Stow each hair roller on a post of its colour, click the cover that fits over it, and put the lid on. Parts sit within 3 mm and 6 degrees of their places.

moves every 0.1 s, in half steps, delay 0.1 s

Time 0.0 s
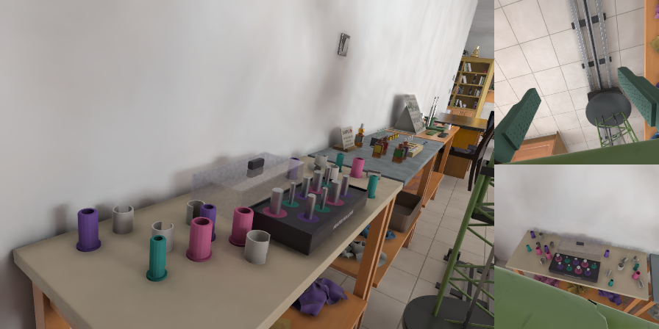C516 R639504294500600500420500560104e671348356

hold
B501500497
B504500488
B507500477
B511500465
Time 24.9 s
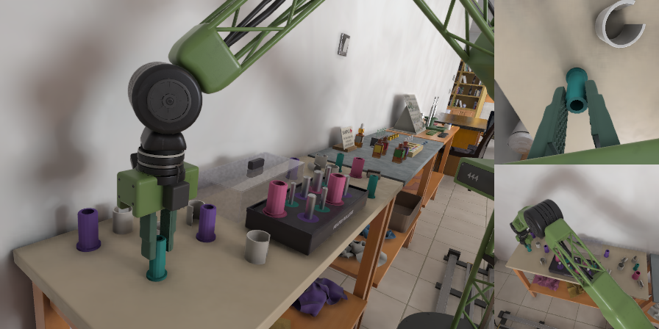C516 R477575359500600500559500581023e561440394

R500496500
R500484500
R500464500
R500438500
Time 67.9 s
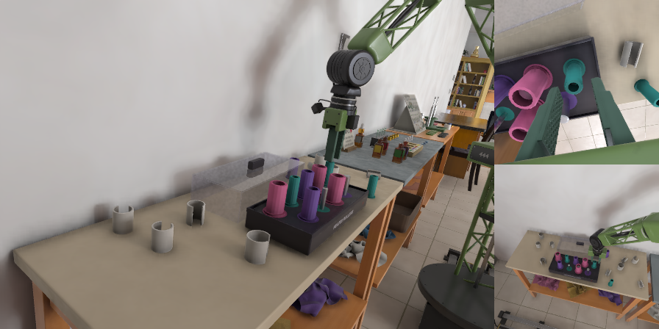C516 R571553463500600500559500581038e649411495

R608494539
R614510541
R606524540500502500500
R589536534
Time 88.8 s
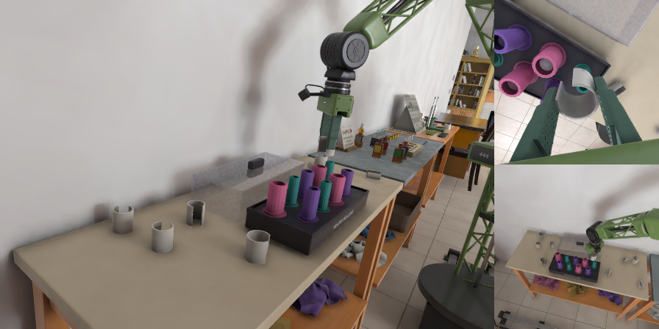C516 R560547454500600500485500599044e646417490

R485512465
R492512481
R496508495500500500500
hold
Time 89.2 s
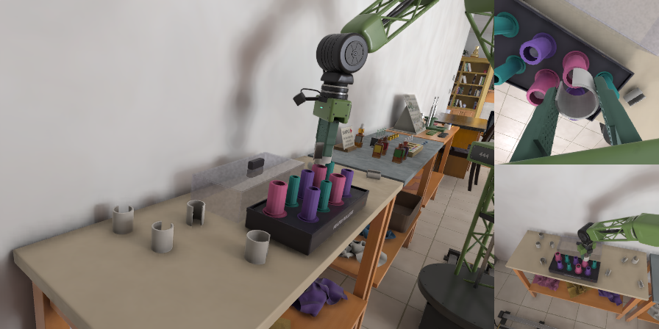C516 R557550448500600500485500599044e644421487

hold
R500506500
R500512500
R498516501
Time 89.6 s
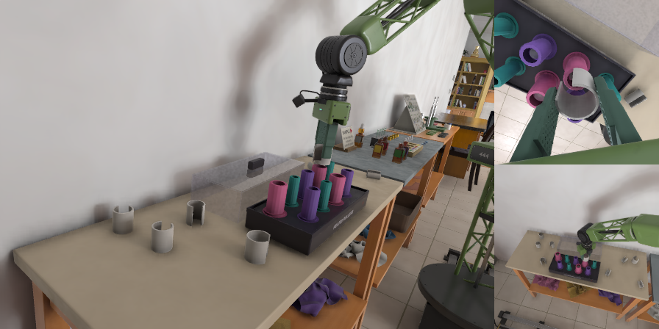C516 R557551448500600500485500599044e644422487

R498518501
R500528500
R500540500
R500552500
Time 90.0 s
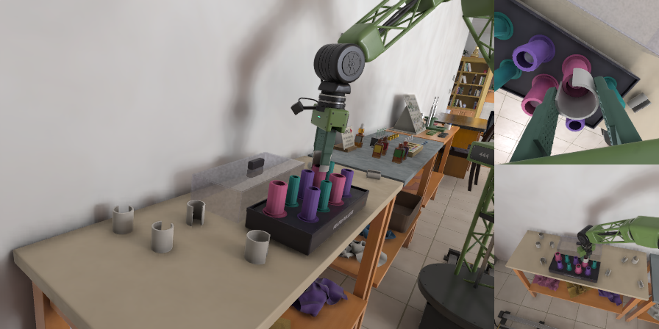C516 R557557448500600500485500599044e642425486

R500558500
R500544500
R500530500
R500522500
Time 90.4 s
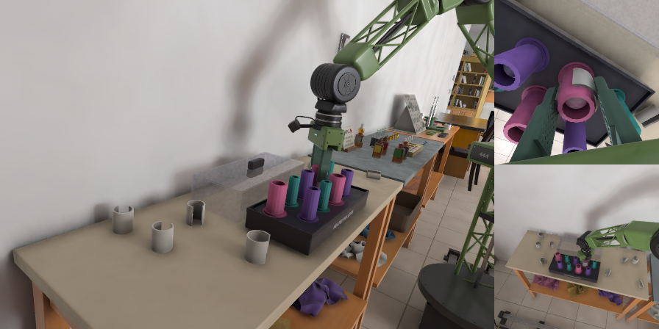C516 R557567448500600500485500599044e639431485

R500522500
R500522500
R500526500
hold
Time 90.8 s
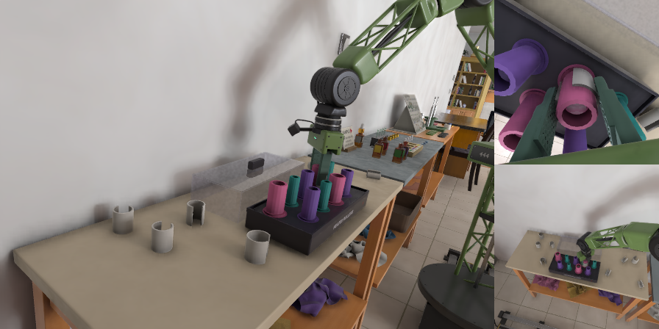C516 R557568448500600500485500599044e638432484

R500524500
R500516500
R500506500
R500504500
hold
hold
R500500500
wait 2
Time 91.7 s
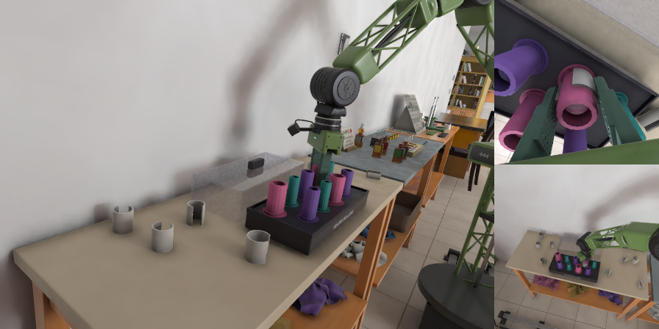C516 R557568448500600500485500599044e638431484

hold
R500500500500500500515
hold
hold
hold
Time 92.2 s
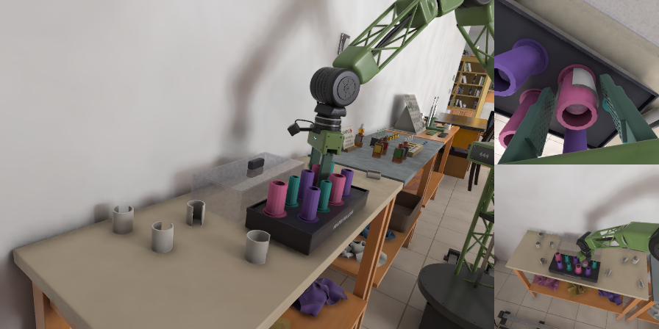C516 R557568448500600500485500599059e638431484

R500496500
R500486500
R500466500
R500436500
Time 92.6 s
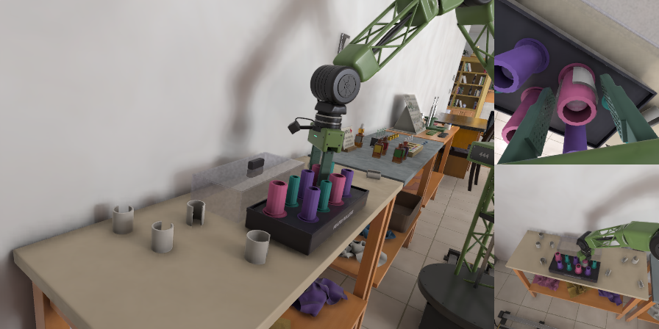C516 R557564448500600500485500599059e639429485

R503416510
R508412535500504500500
R515430566500510500500
R525464597500522500500
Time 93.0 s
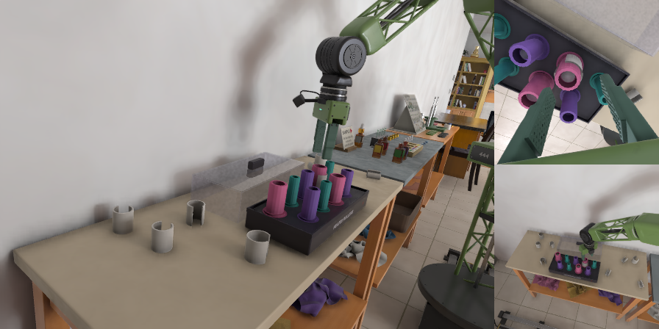C516 R559547455500600500489500599059e646416492

R530494614500532500500
R531510620499538498500
R531514620501542498500
R529516621502542499500
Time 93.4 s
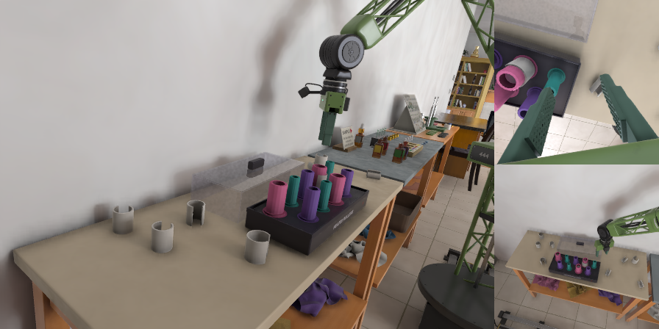C516 R566548481500600500517500599059e648407507

R531514618500540500500
R531514618500542500500
R529516621502542499500
R531516620501540498500
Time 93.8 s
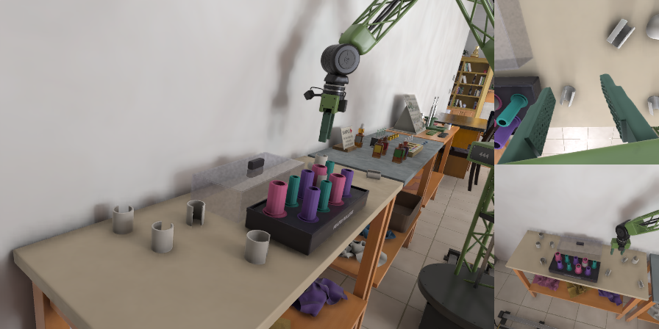C516 R573551507499600500547501588059e649402522

R531520618499540498500
R530524616500542500500
R527532607502538499500
R522544589502528499500
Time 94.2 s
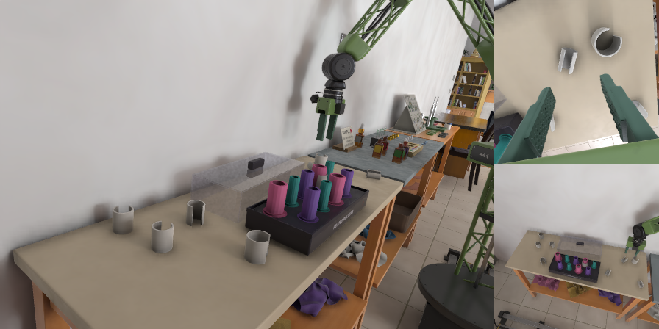C516 R580556532500600499571500570059e648400537

R515554566500520500500
R510554541500512500500
R506546519
R502532508
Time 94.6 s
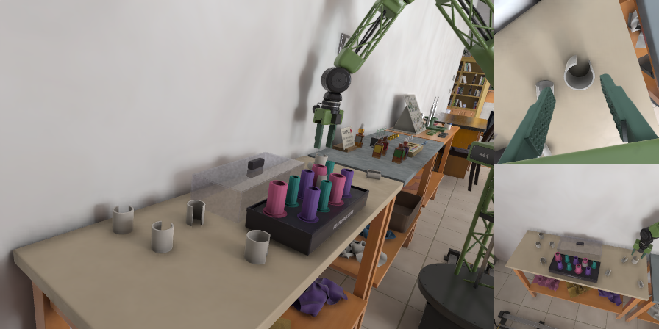C516 R582568542500600499578500563059e643406544

R501518504
hold
R500502500
hold
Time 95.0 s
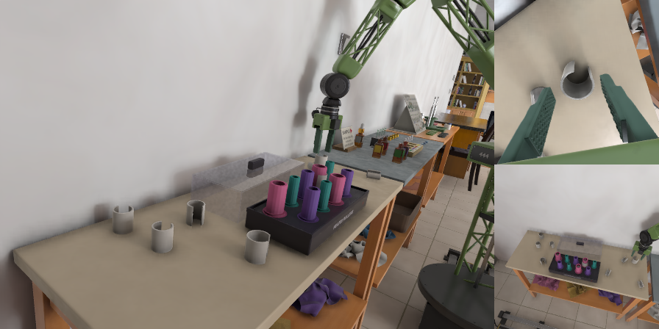C516 R582570543500600500578500563059e642408544

hold
R502512499500502500500
R502526499
R500536500
R500538500
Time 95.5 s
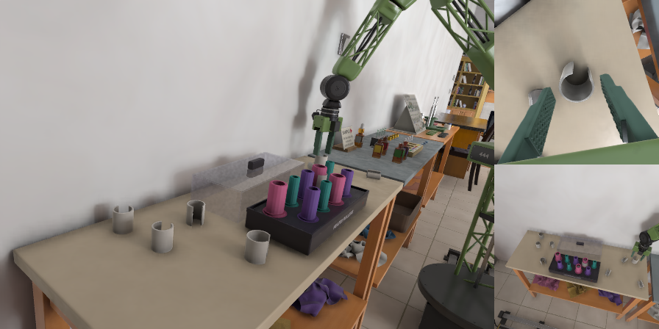C516 R582574543500600500578500562059e639411544

R500532500
R500520500
R500506500
hold
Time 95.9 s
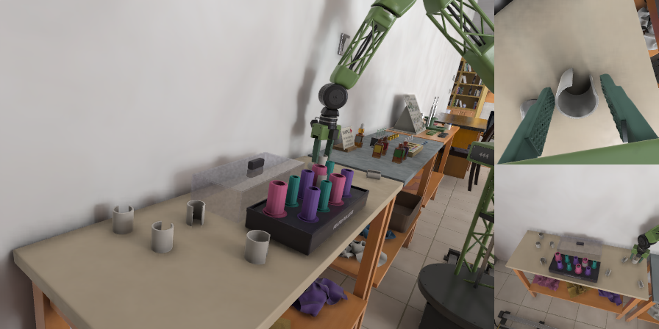C516 R582579543500600500578500562059e637414544

hold
hold
R500500500502500499475
hold
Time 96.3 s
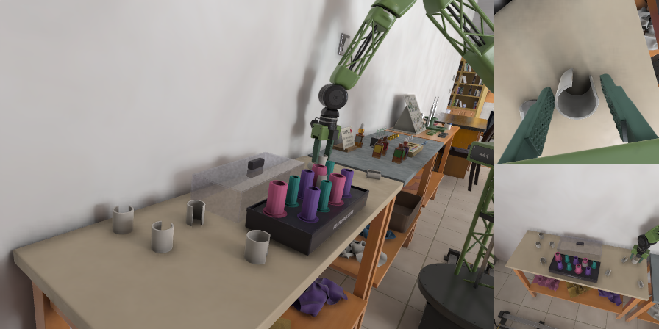C516 R582579543500600500578500562059e637414544

R499500498500500500500
R500500500
hold
hold
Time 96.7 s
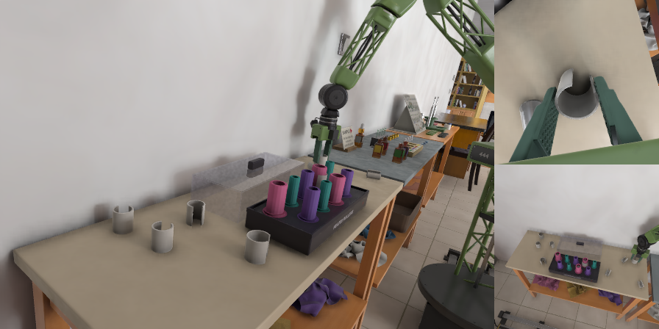C516 R582579543500600500578500562044e637414544

R500492500
R500478500
R500454500
R499424498
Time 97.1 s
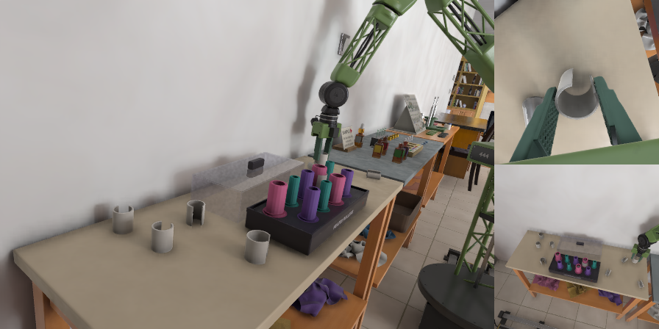C516 R582574543500600500578500562044e640410544

R498404480
R494398452
R487414420
R483442394
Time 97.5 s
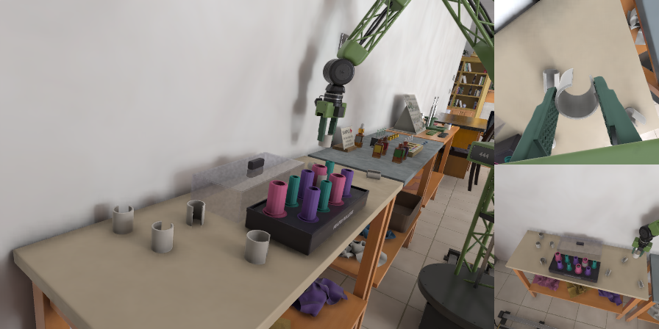C516 R581554533500600500578500562044e650398537

R481470378
R479486373
R480494370
R480496370
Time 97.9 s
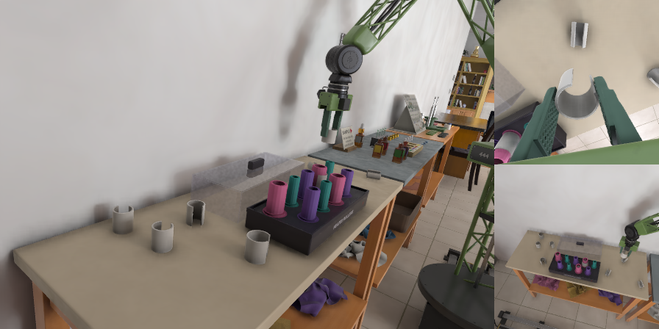C516 R576549506500600501578499562044e651400521

R481496372
R481494372
R480496370
R480496370
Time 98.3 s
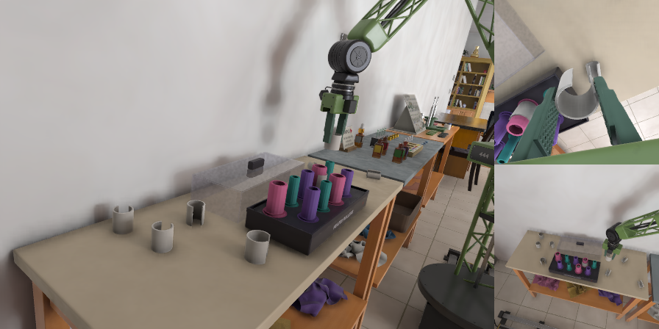C516 R572548477500600501578499562044e651405504

R481494372
R481496374
R481498380
R482500391
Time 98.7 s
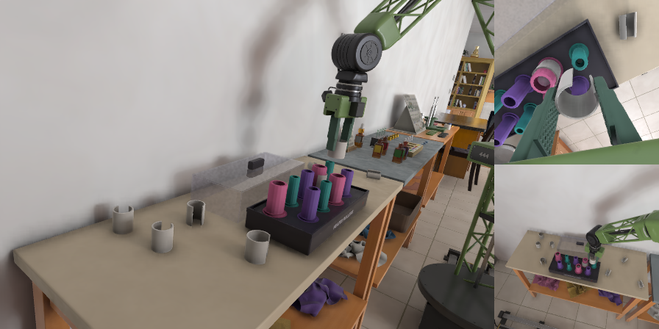C516 R567547450500600501578499562044e650413488

R485504408
R489510428
R492512450
R496514472
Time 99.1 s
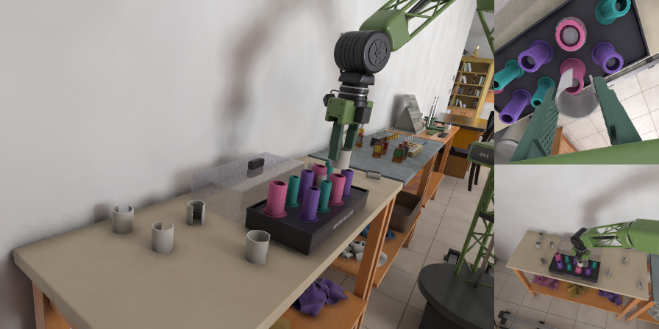C516 R564549433500600500578500562044e649421478

R499512488
hold
hold
hold
hold
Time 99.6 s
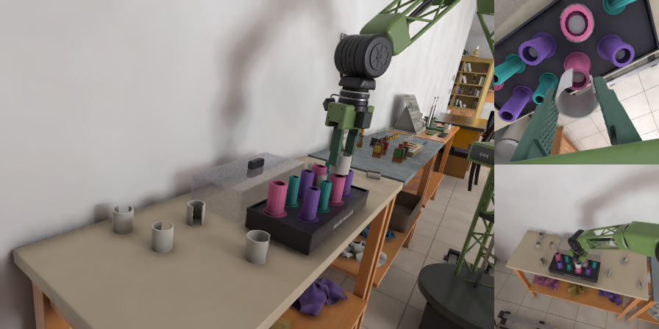C516 R564550432500600500578500562044e648422477

R501506502
R501512502
R498516501
R500518500
R500528500
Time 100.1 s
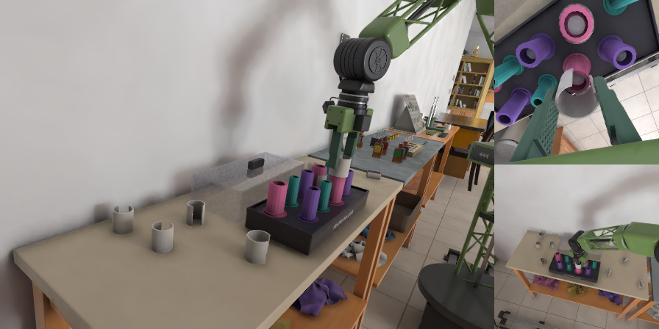C516 R564553432500600500578500562044e647424477

R500540500
R500552500
R500556500
R500544500
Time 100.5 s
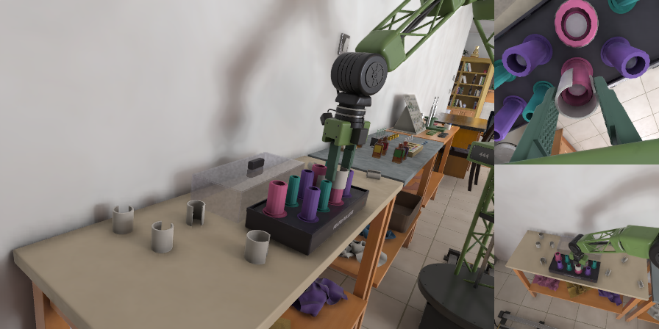C516 R564562432500600500578500562044e644429475

R500530500
R500520500
R500522500
R500524500
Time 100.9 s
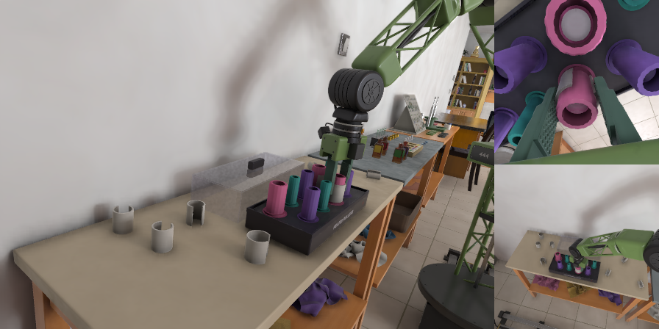C516 R564568432500600500578500562044e643432474

R500528500
hold
R500526500
R500516500
R500508500
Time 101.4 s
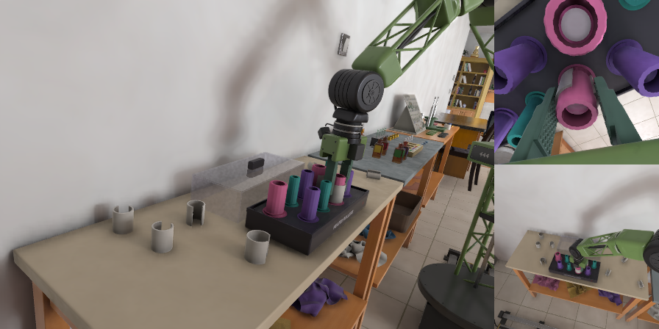C516 R564568432500600500578500562044e643432474

R500506500
hold
hold
R500500500
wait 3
R500500500500500500510
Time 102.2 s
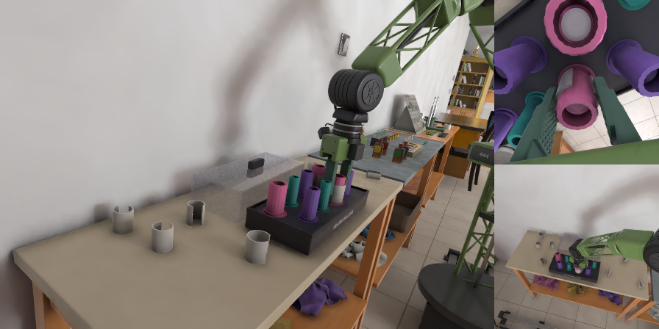C516 R564568432500600500578500562044e643432474

hold
hold
hold
R500496500
